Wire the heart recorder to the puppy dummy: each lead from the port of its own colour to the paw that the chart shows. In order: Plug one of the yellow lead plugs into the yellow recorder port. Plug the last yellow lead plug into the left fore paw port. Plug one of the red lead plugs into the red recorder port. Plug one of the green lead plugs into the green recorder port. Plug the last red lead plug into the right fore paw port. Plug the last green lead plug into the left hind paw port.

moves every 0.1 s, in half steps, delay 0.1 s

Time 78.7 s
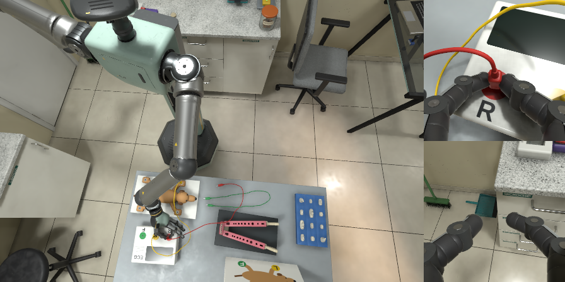C570 R317753525493552585600498510023t500479645i523603629m500519647r477602629e285649461 L432794229525564427403512478008t500514643i523413640m500488646r477414641e465693296

L502502502t500508502i500483489m500491500r500484490
L502498506t500509502i500489492m500491501r500488491
L497482520t500505501i500493494m500494501r500492494
L492462534502498502500t500502500m500498500
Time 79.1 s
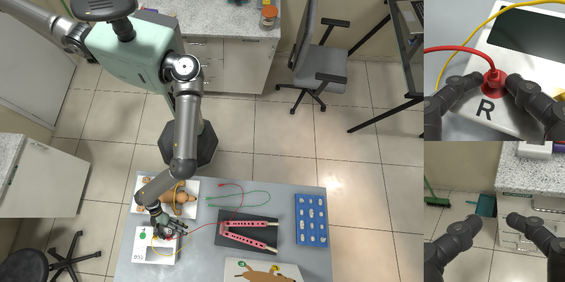C570 R317753525493552585600498510023t500479645i523603629m500519647r477602629e285649461 L431792232525564427403512478025t500522645i523400631m500479647r477399630e466692296

L491450548507494508500i500497497
L495448552517488515500t500499500m500501500
L513458541526478526500i500496496
L532470528536470534500i500496496
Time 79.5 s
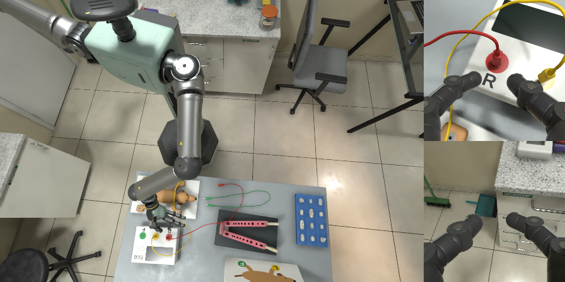C570 R317753525493552585600498510023t500479645i523603629m500519647r477602629e285649461 L430783240523574437405504470024t500521645i523400631m500480647r477397629e474686295

L553484521542468539500
L567490520544470539500
L583498523543470541500
L595502526541470541500
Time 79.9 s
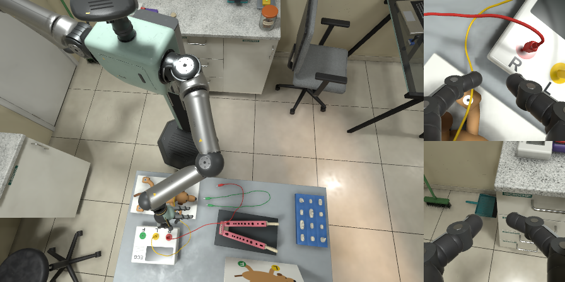C570 R317753525493552585600498510023t500479645i523603629m500519647r477602629e285649461 L443781246510594467415490448023t500521645i523400632m500480647r477397629e496682298

L607510527542470539500
L614516527542470539500
L624524530541470541500
L628528532541470541500
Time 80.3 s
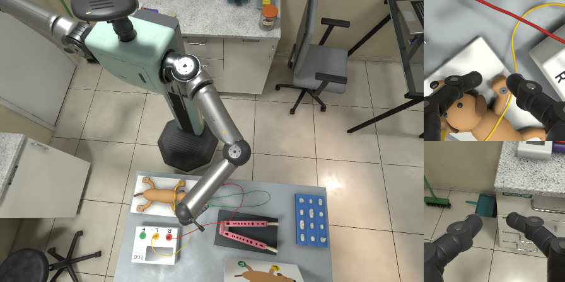C570 R317753525493552585600498510023t500479645i523603629m500519647r477602629e285649461 L470785253482598500436488424023t500521645i523400632m500480647r477397629e518683308

L626534534540470539500
L618540534538472536500
L596548530534476532500
L572550527530478528500e449542477
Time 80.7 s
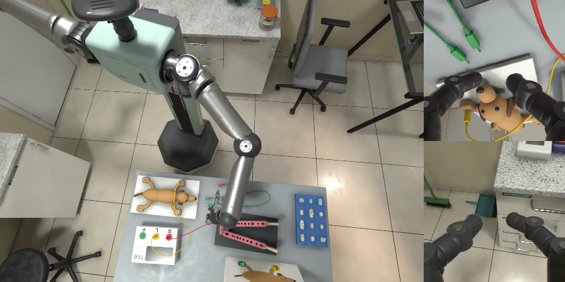C570 R317752525493552585600498510023t500479645i523603629m500519647r477602629e285649461 L493795260456588519455497411023t500521645i523400632m500480647r477397629e521689312

L543548521523482521500e442544474
L515534511513488515500e449546483
L503520510507494508500e467532490
L502506504e486512497
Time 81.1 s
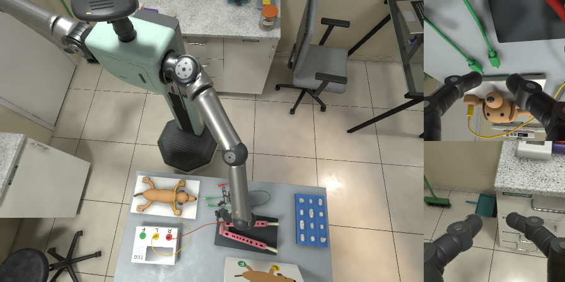C570 R317752525493552585600498510023t500479645i523603629m500519647r477602629e285649461 L496801262446581523462501408023t500521645i523400632m500480647r477397629e511698308

hold
hold
hold
hold
L498496502
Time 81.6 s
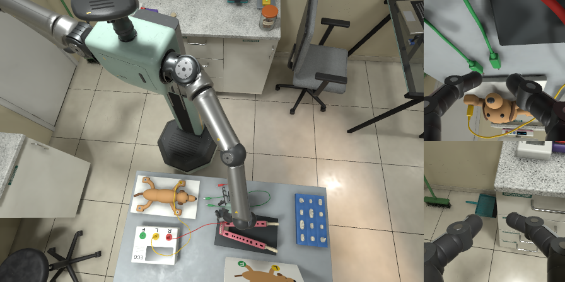C570 R317752525493552585600498510023t500479645i523603629m500519647r477602629e285649461 L496801262446581523462501408023t500521645i523400632m500480647r477397629e510698308

L496496502
hold
hold
hold
L487516509500498500500
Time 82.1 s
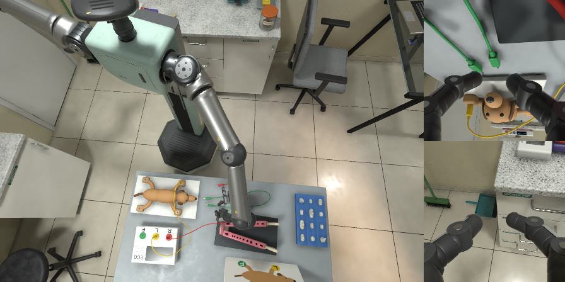C570 R317753525493552585600498510023t500479645i523603629m500519647r477602629e285649461 L496801262446581523462501408023t500521645i523400632m500480647r477397629e511698308

L473534516500496500500
L467542520500496500500
L469540516
L477534513
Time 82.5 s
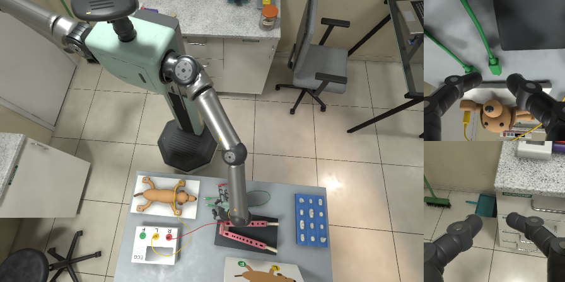C570 R317752525493552585600498510023t500479645i523603629m500519647r477602629e285649461 L490808265446581522464501407023t500521645i523400632m500480647r477397629e511702310

L485526509
hold
L500504504
Lt500502501
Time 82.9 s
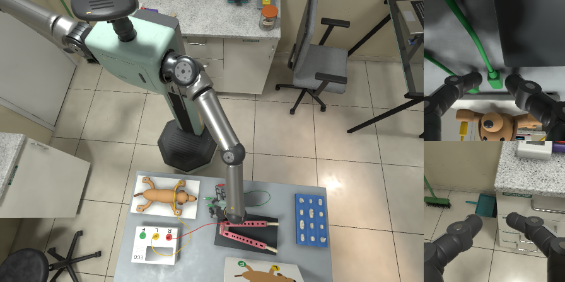C570 R317753525493552585600498510023t500479645i523603629m500519647r477602629e285649461 L488812266446581522464501407022t500520644i523400632m500480647r477397629e511704311

hold
Lt500500501i500497497m500502500
L500504504502500500500t500496501m500505500
Lm500505500
Lt500496500m500505500
